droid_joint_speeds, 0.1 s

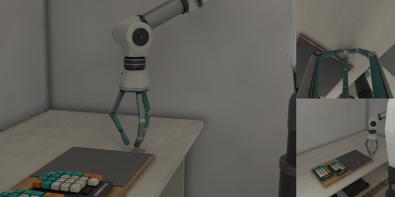R joints 80 68 -107 103 -102 64 36, 425 -328 28, 0 0 -100, -100 -4 0, 25, tips 0 -19 199, 17 10 199, -16 9 199. Torso joints 396. Base. Camera 138 891 399, 20 -96 -20, -98 -20 1

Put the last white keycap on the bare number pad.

[-0.07, -0.04, -0.01, -0.06, -0.03, -0.07, 0.00, 0.86, 0.000, 0.000, 0.000, 0.000, 0.000, 0.000, 0.000, 0.000, 0.000, 0.000, 0.000, 0.000, 0.00]
